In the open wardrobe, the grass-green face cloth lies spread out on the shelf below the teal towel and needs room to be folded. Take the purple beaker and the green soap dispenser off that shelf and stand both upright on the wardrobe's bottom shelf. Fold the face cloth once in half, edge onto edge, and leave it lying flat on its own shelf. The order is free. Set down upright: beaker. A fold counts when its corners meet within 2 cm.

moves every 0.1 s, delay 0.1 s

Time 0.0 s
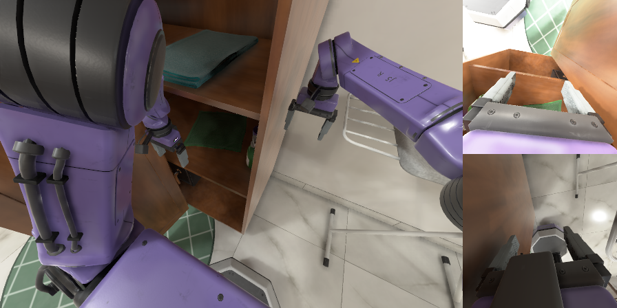C549 R556587347500600500588500453094e576540266 L447612340500600500412500547094e474506279

hold
R498500495
R495500487
R492499475
R489499465
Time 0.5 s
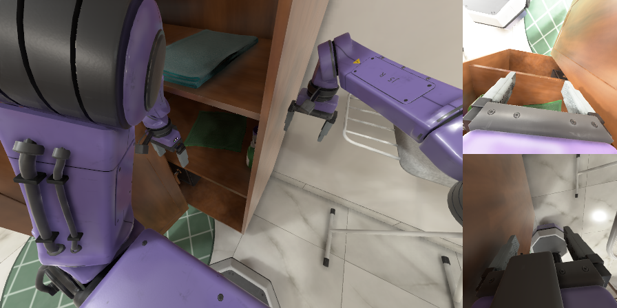C550 R555587344500600500588500453094e579538264 L447612340500600500412500547094e474506279

R487499458
R485500455
R485500454
R485500455
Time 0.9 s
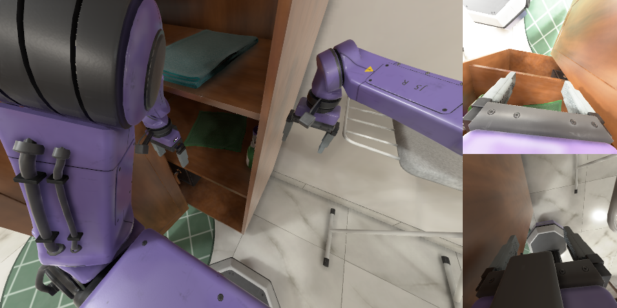C549 R550587331500600501588500453094e590534256 L447612340500600500412500547094e474506279

R487500461
R489500469
R493500480
R496500489
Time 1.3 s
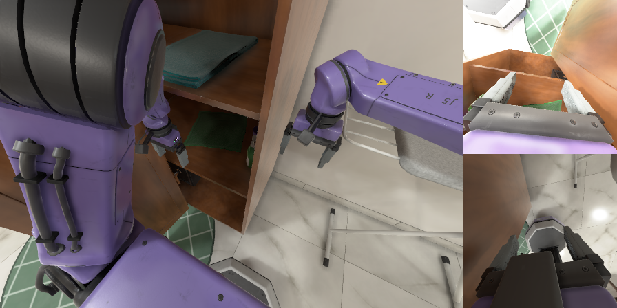C549 R547587320500600500588500453094e595532251 L447612340500600500412500547094e474506279

hold
hold
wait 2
R500502500 L500502500
R500507500e500506500 L500506500e500507500
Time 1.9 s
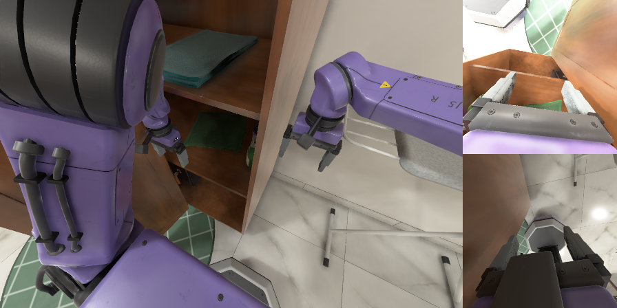C549 R546587318500600500588500453094e595532250 L447612340500600500412500547094e474506279

R500514500e500514500 L500514500e500514500
R500522500e500522500 L500522500e500522500
R500529500e501527500 L500529500e499526502
R500533500e501529501 L500533500e499528504
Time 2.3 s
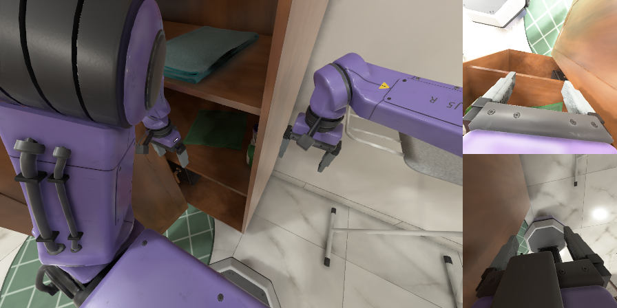C549 R546588318500600500588500453094e595532250 L447613340500600500412500547094e474507279

R500532500e501529500 L500532500e499528503
R500529500e500528500 L500529500e500528501
R500527500e500528500 L500527500e500528500
R500527500e500528500 L500527499e500528499
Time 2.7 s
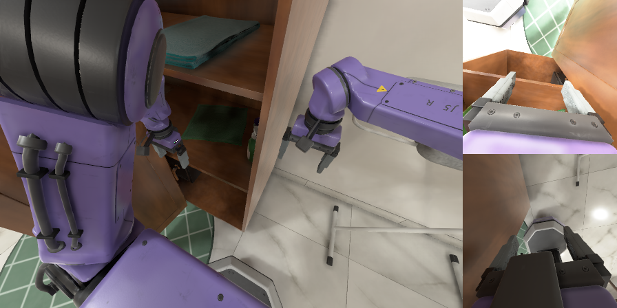C549 R546589318500600500588500453094e595532250 L447614340500600500412500547094e474507280

R500527500e500528500 L500528500e500528500
R500527500e500528500 L500528500e500528500
R500528500e500528500 L500528500e500528500
R500528500e500528500 L500528500e500528500
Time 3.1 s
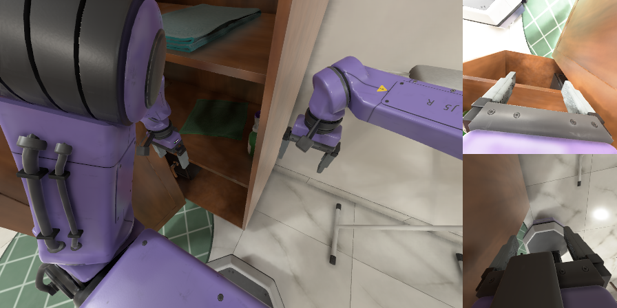C549 R546589318500600500588500453094e596532250 L447614340500600500412500547094e474507280

R500527500e500527500 L500527500e500528499
R500527500e500527500 L500527500e500528499
R500525500e499527499 L500525500e501528498
R500521500e499525499 L500521500e501527495
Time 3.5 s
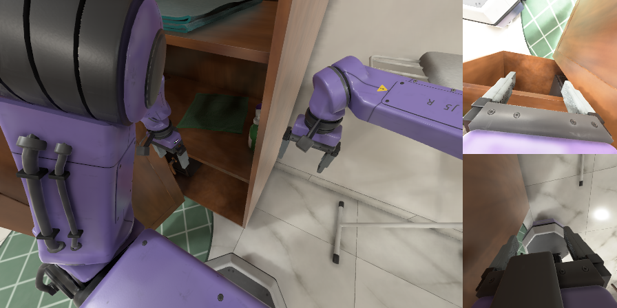C549 R546588318500600500588500453094e595532250 L448614340500600500412500547094e474507280

R500514500e499517499 L500513500e501519496
Le501510497
hold
hold
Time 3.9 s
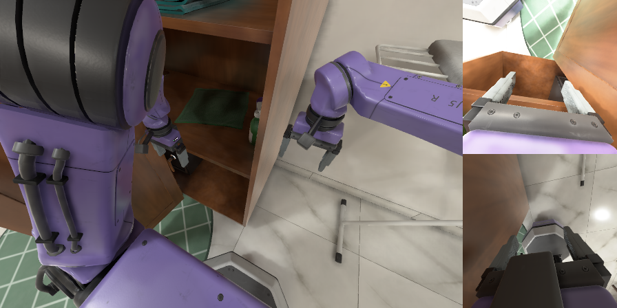C549 R546587318500600500588500453094e595531250 L448612340500600500412500547094e474506279

L500500500499499500500
L502496501494493499500
L506489502488485498500
L512483502481476498500
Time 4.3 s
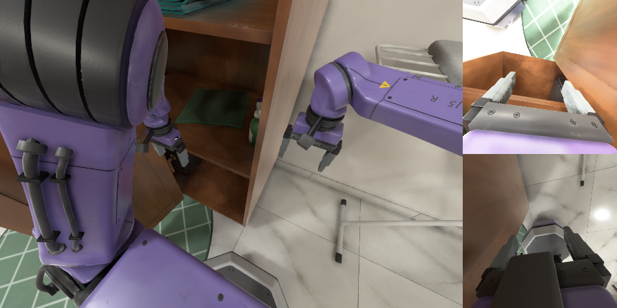C549 R546587318500600500588500453094e595532250 L448611341501600495409503541094e475507280

R500500500 L517478501477469499500
L522476500476464500500
L527475500476461502500
L532477501477459502500e496507520
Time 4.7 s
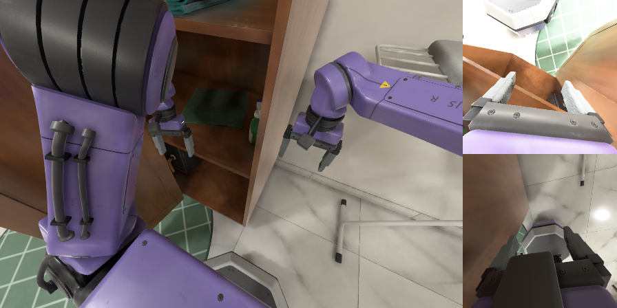C549 R546587318500600500588500453094e595532250 L454603341508596472401510504094e474509287

L536480502478458501500e493506519
L541483505479458499500e489504518
L545486507480458498500e485502516
L549488512482458496500e483501515
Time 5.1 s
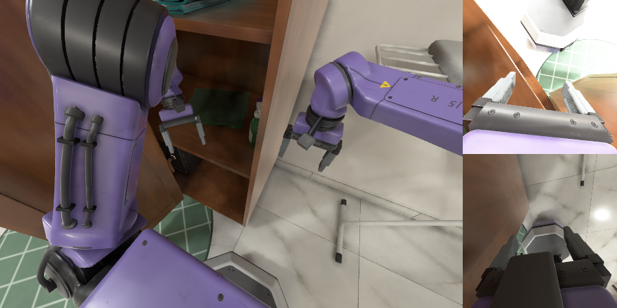C549 R546587318500600500588500453094e595531250 L467597342524587457410504457094e472511293

L552489517484458494500e482501513
L555490523485458491500e483501513
L558491528487459489500e485502512
L561491535489461486500e488503512
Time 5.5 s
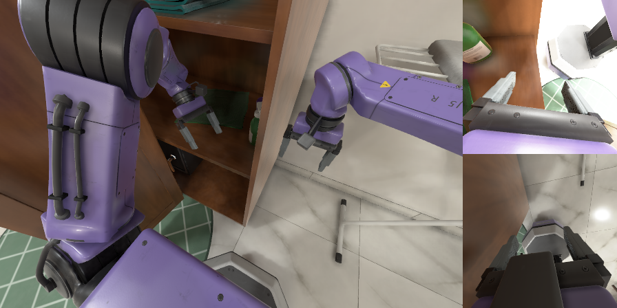C549 R546587318500600500588500453094e595531250 L484594348550577460438499421094e466511297

L562492540492463484500e492505512
L560492542494466483500e496506512
L554494541496471484500e499507511
L542495534498478487500e501506509
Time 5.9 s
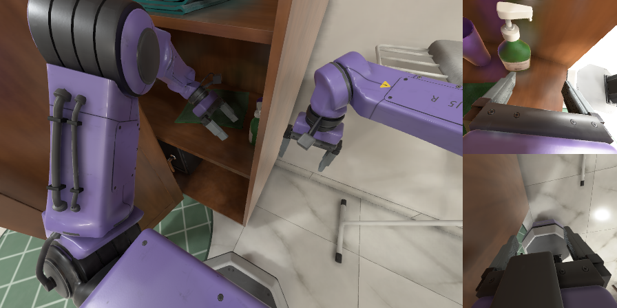C549 R546587318500600500588500453094e595532250 L501591359572565475468499405094e465513300

L530496525499484491500
L517498515
hold
L503500503501498499500
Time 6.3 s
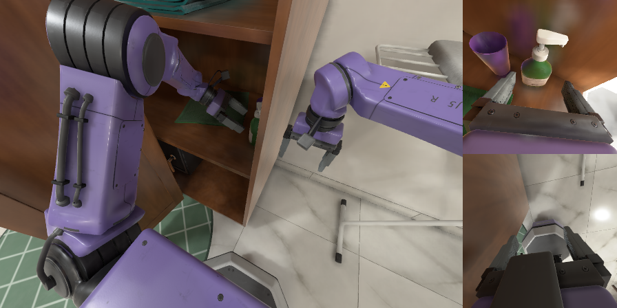C549 R546587318500600500588500453094e595532250 L511590367581557487485499401094e465515303

hold
hold
hold
L507505499500499499500
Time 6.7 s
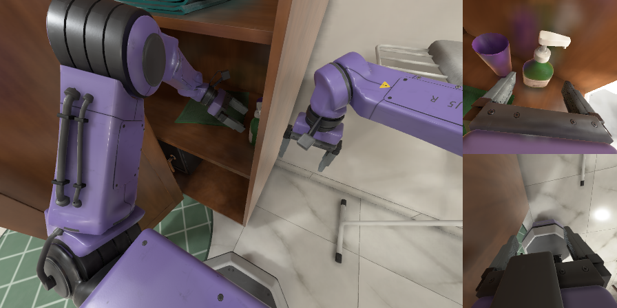C549 R546587318500600500588500453094e595532250 L511590368581557488485500401094e465515303

L515509499
L523515498500498499500
L527517498500497499500
L528518497500496498500e516508502
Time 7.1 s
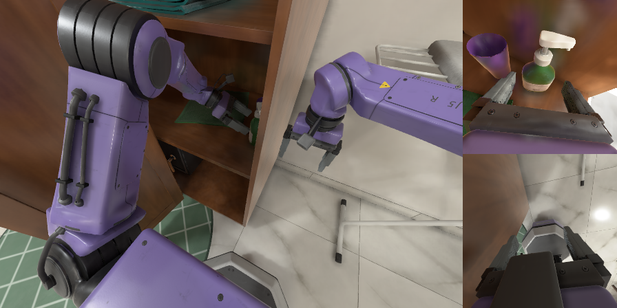C549 R546587318500600500588500453094e595532250 L517594367582556489487500401094e468516304

L528518498e516509502
L525516498500497498500e515509502
L521513499
L513508499
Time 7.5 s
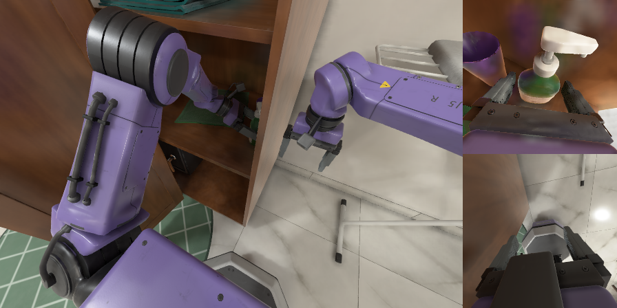C549 R546587318500600500588500453094e595531250 L525599367584554492491500400094e472519304

hold
hold
hold
L500500500500499500460
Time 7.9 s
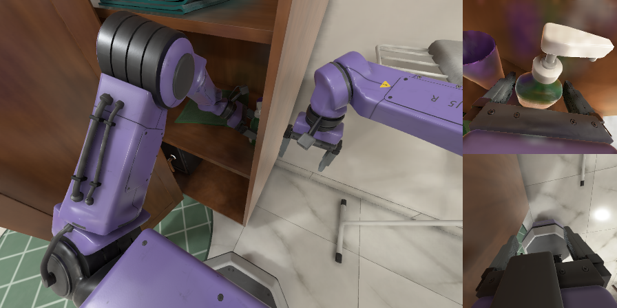C549 R546587318500600500588500453094e595531250 L527600366584554492491500400094e473519305

L500499500500500500460
L500500500500500500460
L500500500500500500490
L500500500500500500490
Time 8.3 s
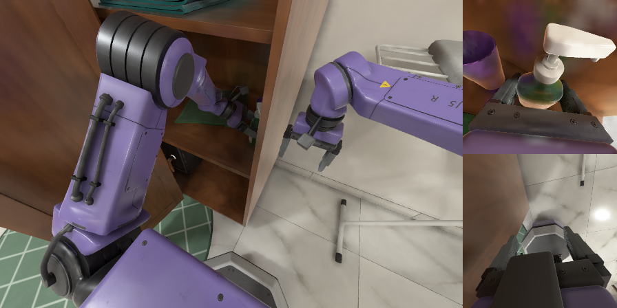C549 R546587318500600500588500453094e595531250 L527600366584554493491500400076e473519305

L500500500500500500490
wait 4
L495491500
L488481499
L476471490500502500500
L466468478500504499500e481477479
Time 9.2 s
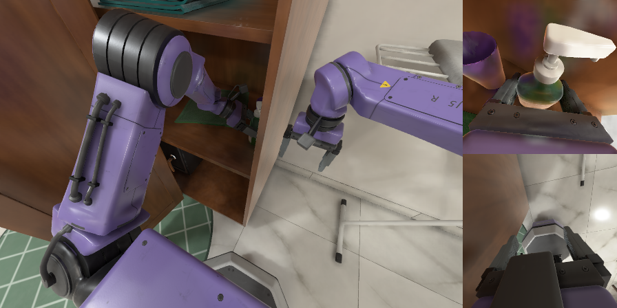C550 R546587318500600500588500453094e595531250 L525597366584554493491500400076e471516303

L458475462500507498500e478475474
L453484450500509498500e478476472
L452494441500510498500e477479473
L452500437499511498500e479481474
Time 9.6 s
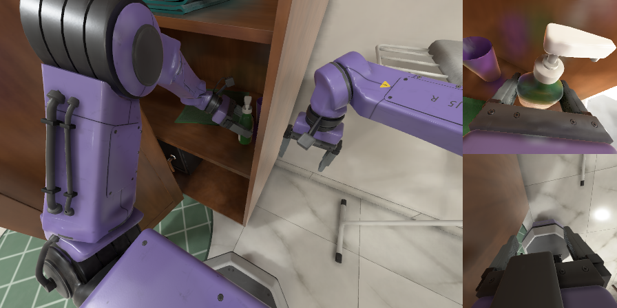C549 R546587318500600500588500453094e595531250 L512590355584553487485501401076e464509294

L453505435498510498500e481485476
L454511435497509499500e485488480
L457520438497506499500e490493487
L460531443496504500500e496499499
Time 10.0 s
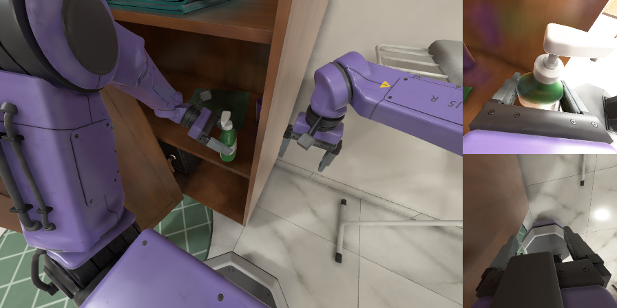C549 R546587318500600500588500453094e595531250 L497592335583551478475500403076e458504287

L466546454497500501500e502508517
L473559468497497503500e506518536
L481569483498492504500e507528551
L487575496499488504500e504537559
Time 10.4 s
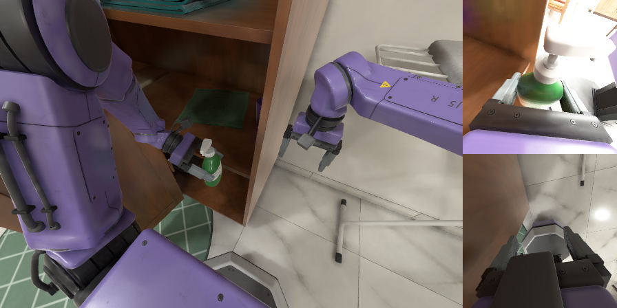C549 R546587318500600500588500453094e595531250 L486607321583551477475496403076e459508296

L491576508500483504500e499544561
L493576516501480504500e493549559
L494574525502477504500e487553554
L494573530502476504500e482556549
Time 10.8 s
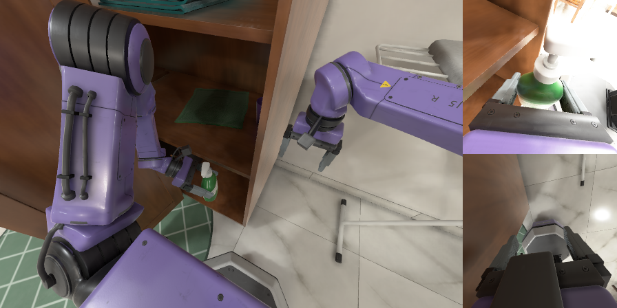C549 R546587318500600500588500453094e595531250 L484631323584554492493496400076e458524315

L493570537502475503500e478558543
L491567542501475503500e476559536
L490564547501474502500e476558530
L490562550501475501500e478558524
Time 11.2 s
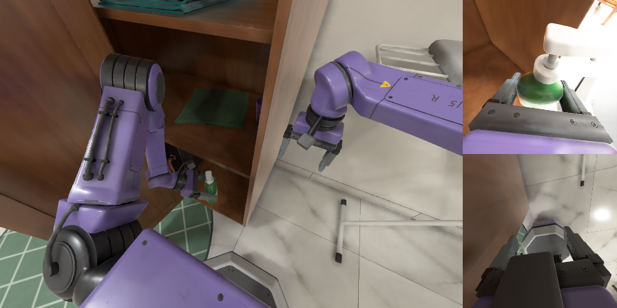C549 R546587318500600500588500453094e595531250 L482654335581556515520497402076e450543328

L490559553501475501500e480557518
L489558554501476500500e483556513
L487557555501476500500e486556509
L487557553501477499500e488559506
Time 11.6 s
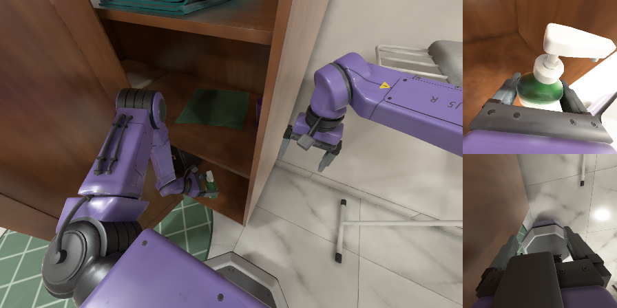C549 R546587318500600500588500453094e595532250 L478674351574556537546498411076e444562334

L487559551502479498500e490563501
L488560547502481498500e486565496
L490560541502484499500
L494556533502488500500e493561488
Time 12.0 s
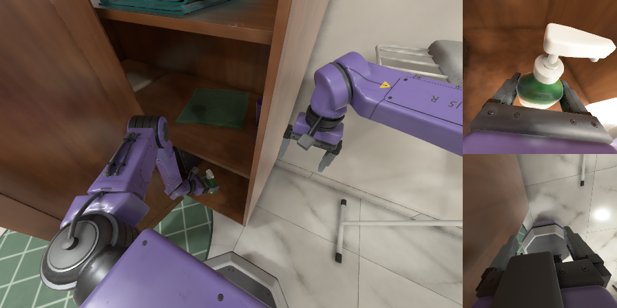C550 R546587318500600500588500453094e595532250 L474694367565555553564499424076e441583333

L497547522502492501500e496551487
L500536513
L500526506
L501518503
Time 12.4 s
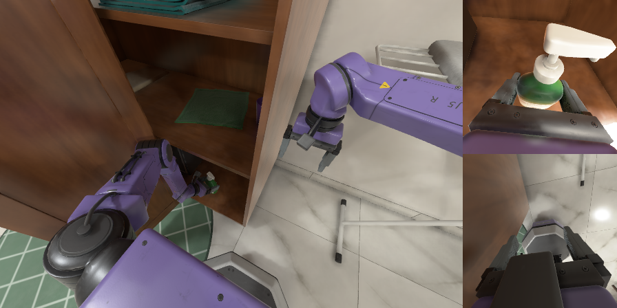C550 R546587318500600500588500453094e595532250 L473710374559554560571500430076e440598329

L501511501
L501506500
hold
hold
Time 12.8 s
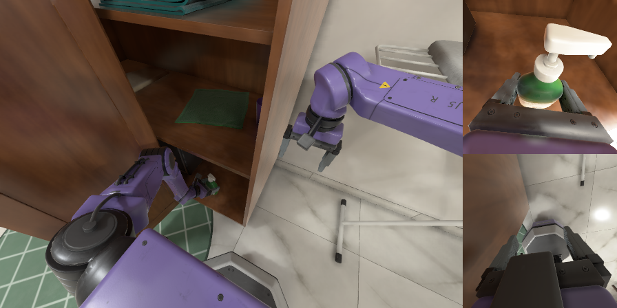C549 R546587318500600500588500453094e595532250 L473713375559554560571500430076e440601328

hold
L501501500500500500518
hold
hold
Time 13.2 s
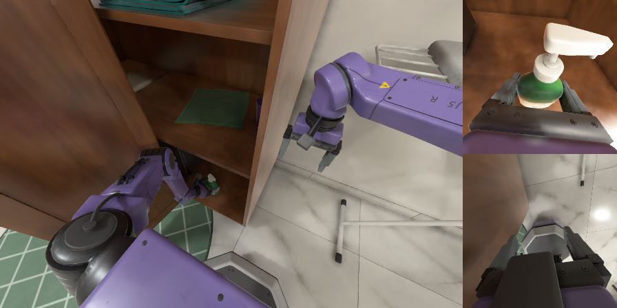C549 R546587318500600500588500453094e595532250 L473714374559554560571500430094e441601328

hold
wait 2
L493494494
L486487487
L476478477
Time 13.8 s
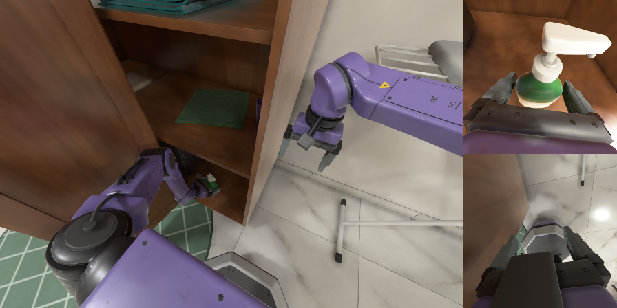C549 R546587318500600500588500453094e595532250 L471712373559554560571501430094e439600328

L473473471499501501500e476468508
L477472465498505509500e487458511
L485471462496510517500
L493467459496516524500
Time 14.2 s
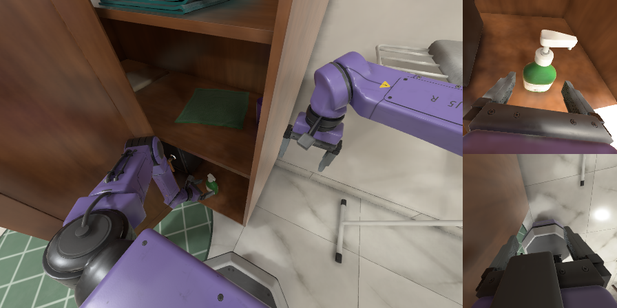C549 R546587318500600500588500453094e595531250 L464703363557559557568504427094e434587332

L497461458497519525500
L499450457502521518500e522435505
L501440458506522508500
L503432461509522497500
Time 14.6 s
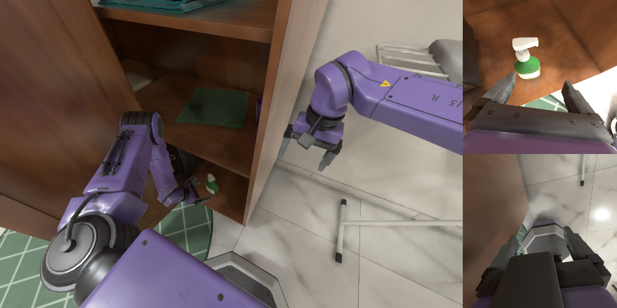C549 R546587318500600500588500453094e595532250 L463689349553572545549518415094e440567334

L506427464510521490500e485450490
L508424466510520485500e483453487
L509422468510519482500e485455485
L510421470510519480500e486457483
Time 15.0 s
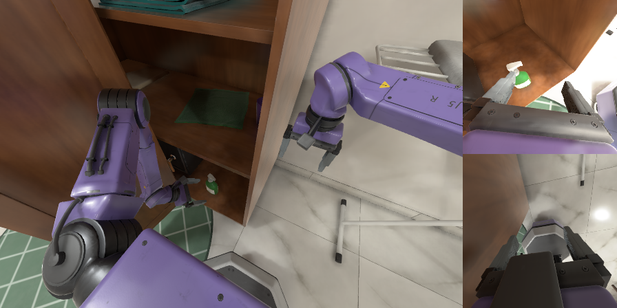C549 R546587318500600500588500453094e595531250 L465665338571559539532523408094e435550330

L510420471510518479500e487458481
L510419473509518479500e490457478
L511418475509518479500e492457475
L513418480508517479500e495456472
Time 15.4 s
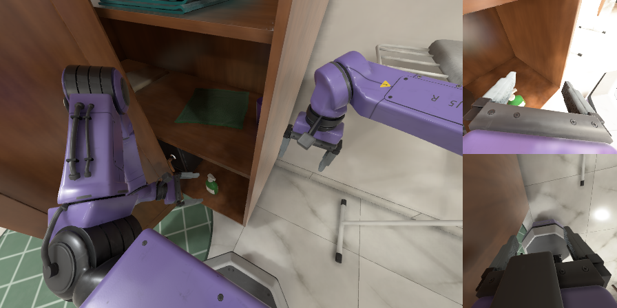C549 R546587318500600500588500453094e595531250 L468640329588538528519527406094e432536324

L516419487507516480500e497455468
L523424501505513482500e500456465
L530431516502510485500e503460465
L537444533498506489500e505468470
